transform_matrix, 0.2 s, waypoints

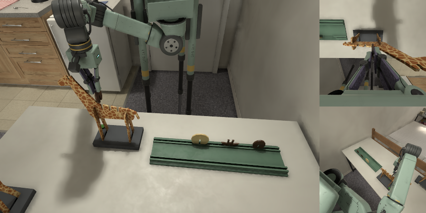R 548 -323 288, -1 0 -100, -25 -97 0, 5. Base. Camera 1120 -151 704, -72 6 -69, 13 99 -5
matrix: 0.968 -0.249 -0.006 0.548 -0.249 -0.968 0.002 -0.323 -0.006 0.000 -1.000 0.288; gripper: 0.005
base: 0.000 0.000 0.000

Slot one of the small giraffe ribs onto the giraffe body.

matrix: 0.968 -0.250 -0.004 0.548 -0.250 -0.968 0.003 -0.323 -0.005 -0.002 -1.000 0.283; gripper: 0.000
